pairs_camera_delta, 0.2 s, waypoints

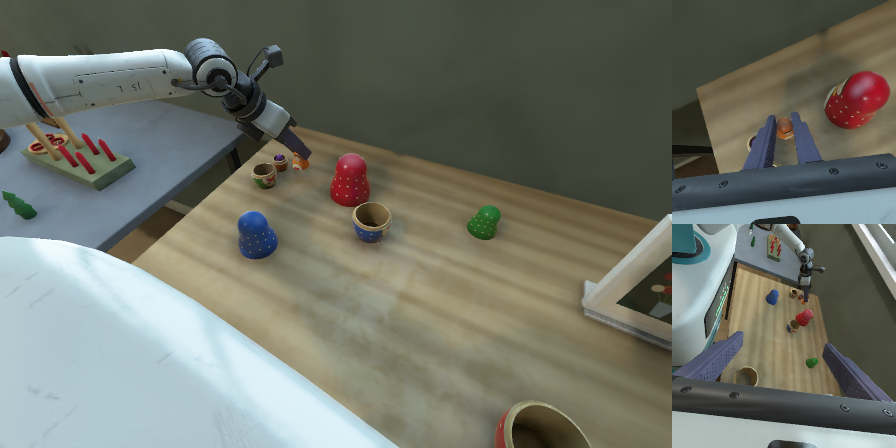R 231 19 35, -48 -5 87, 55 -80 26, 128. L -81 -165 659, 39 24 89, 72 52 -46, 25. Base. Head 33 48. Camera 449, 0 -67 -75

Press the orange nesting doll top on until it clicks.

R: position x=+0 y=+0 z=+0 | L: position x=-2 y=-5 z=-4 rotation rx=-0.3 ry=-6.0 rz=-6.7 grip=-13 | base forward=+0 left=+0 turn_left=+0.0 | head pan=-0.1 tilt=+0.0
